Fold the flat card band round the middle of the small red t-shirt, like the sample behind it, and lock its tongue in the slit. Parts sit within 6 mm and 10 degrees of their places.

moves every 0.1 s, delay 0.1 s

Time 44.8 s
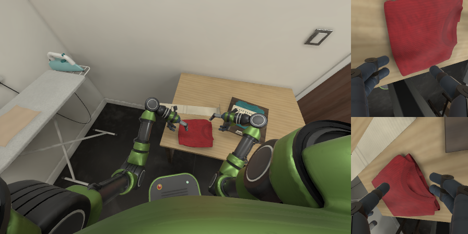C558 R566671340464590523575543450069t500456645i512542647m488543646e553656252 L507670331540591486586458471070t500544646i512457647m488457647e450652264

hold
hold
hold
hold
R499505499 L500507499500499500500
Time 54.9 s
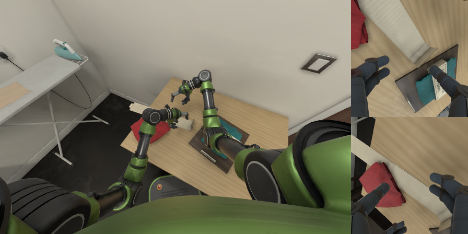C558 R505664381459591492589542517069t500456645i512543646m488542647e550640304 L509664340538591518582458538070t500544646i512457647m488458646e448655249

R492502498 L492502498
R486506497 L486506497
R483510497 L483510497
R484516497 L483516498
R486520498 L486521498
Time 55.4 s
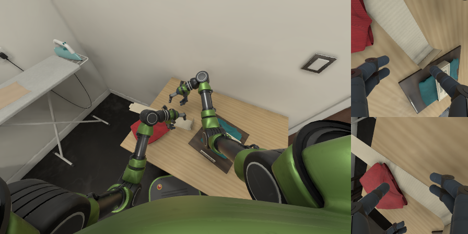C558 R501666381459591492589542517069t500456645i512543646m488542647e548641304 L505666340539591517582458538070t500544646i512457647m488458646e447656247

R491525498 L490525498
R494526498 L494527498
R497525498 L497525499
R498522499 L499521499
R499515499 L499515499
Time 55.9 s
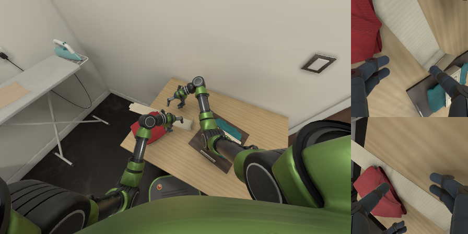C558 R498676380459591492589542517069t500456645i512543646m488542647e547642302 L501676340539591517582458538070t500544646i512457647m488458646e446656243

hold
hold
hold
hold
R500488499 L500489499
R500477499 L499479499
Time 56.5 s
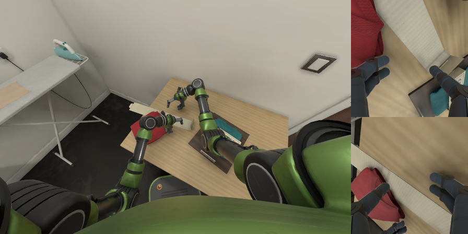C558 R498679380459591492589542517069t500456645i512543646m488542647e547642302 L501679340538591518582458538070t500544646i512457647m488458646e445656242

R497464499500501500500 L491477497
R494458498500502500500 L480483494499500501500
R488461496500504499500 L463491489498499501500
R483469492500506499500 L449494485498499502500
R478479489499508499500 L439496483498499501500
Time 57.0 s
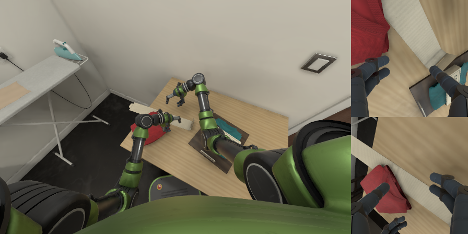C558 R496667380459591493589542516069t500456645i512543646m488542647e546641303 L496673338538591517583458538070t500544646i512457647m488458646e445656241

R476488487499510500500 L434498482498500501500
R475496486500511500500 L433499481
R474502485500511500500 L432500481
R475508484500510500500 L432501481
R476512484500510501500 L432502481500501500500
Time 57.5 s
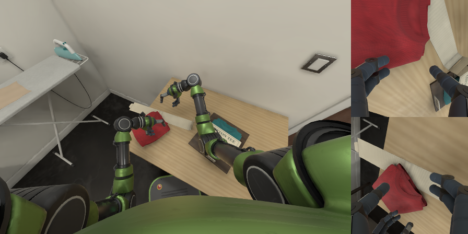C558 R487662376459591498591541503069t500456645i512543646m488542647e543644297 L470672332537591515583460540070t500544646i512457647m488458646e444656235

R479518485501509501500 L433503481501501500500
R482522487501509501500 L435505482502501500500
R487526489501507501500 L445507484502501500500
R491528491501505501500 L457508488502501500500
R496522494 L474506492
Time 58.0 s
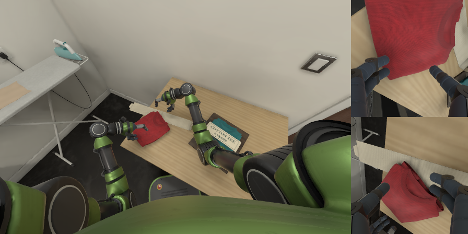C558 R479669371458591503591542492069t500456645i512543646m488542647e542649288 L444673325538591517582458538070t500544646i512457647m488458646e445656235

hold
R500504498
hold
L500499499500500500500
hold
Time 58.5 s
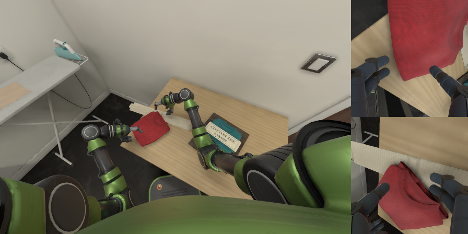C558 R477675369458591505590542490069t500456645i512543646m488542647e543650285 L438675323538591517583458537070t500544646i512457647m488458646e444656236

hold
R499505499 L499506500
R498511499500501500500 L498513501500501500500
R498516499 L498518501
R498517498 L500518501
R498515498 L502515501
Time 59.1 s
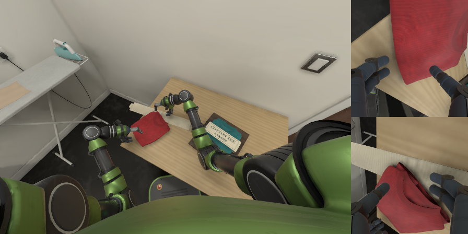C558 R477678369458591505590542490069t500456645i512543646m488542647e543650284 L437679324539591517583458536070t500544646i512457647m488458646e444656236

R497513497 L504513502
R496509495 L505509503
R495506494 L506506504
R494503494 L508503505
R494501494 L510501506
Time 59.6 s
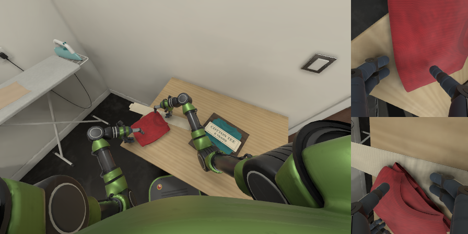C558 R475683368458591505590542490069t500456645i512543646m488542647e543651283 L439683325539591517583458536070t500544646i512457647m488458646e445656235

R495499495 L512500508
R495499496 L513499508
R496499496 L514500509
R495500496 L515500510
R495500495m500495500 L516501510i500507501
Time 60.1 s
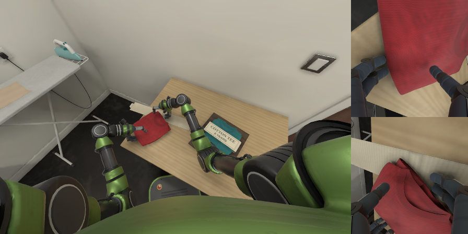C558 R473683367458591505590542490072t500456645i512543646m488548646e542651282 L443683328538591517583459537075t500544646i512450646m488454646e444657236

R494501494m500493501 L516502511i500510501m500504501
R494501494m500489501 L516502511i500513501m500507501
R493502494m500486501 L516502511i500517501m500510501
R493502493m500483501 L517503511i500520501m500513501
R493502493m500479501 L517502511i500524501m500516501
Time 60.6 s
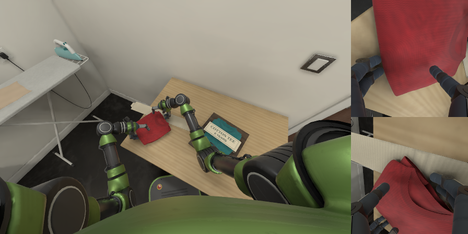C558 R472682367460591506591541491076t500456645i512543646m488556645e542651282 L447683332536592516584461538082t500544646i512444645m488447646e444656238

R493500493m500476501 L515500509i500526501m500518501
R494498493m500473501 L513497508i500529500m500521500
R494495493m500470501 L511493507i500531500m500523500
R494491493m500467500 L510489506i500533499m500524499
R494486493m500463499 L509484504i500533498m500524499
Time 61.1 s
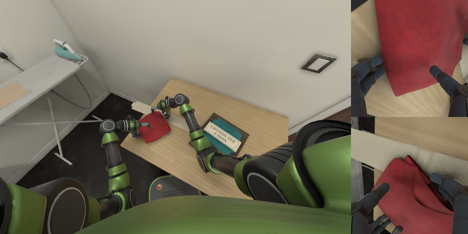C558 R471681366460591506591540492077t500456645i512543646m488558646e542651282 L450681334537592516583460538077t500544646i512448646m488451647e443656239

R494483493m500460498 L508482503i500533497m500523498
R494487494m500458497 L507485503i500532497m500522498
R494492494m500457496 Li500531496
Rm500457494 Li500530496
Rm500459493 Li500529496
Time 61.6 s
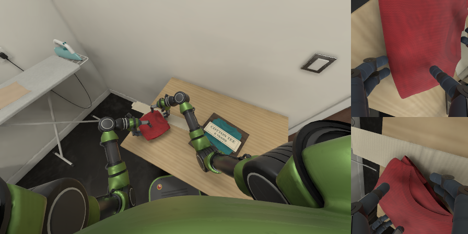C558 R471676366460591506591541492072t500456645i512543646m488547647e541651282 L451677334537592516583460538069t500544646i512456646m488460646e443656240

Rm500461493
Lm500513499
hold
Rm500474494 Lm500510499
Rm500478495 Li500526497m500508499
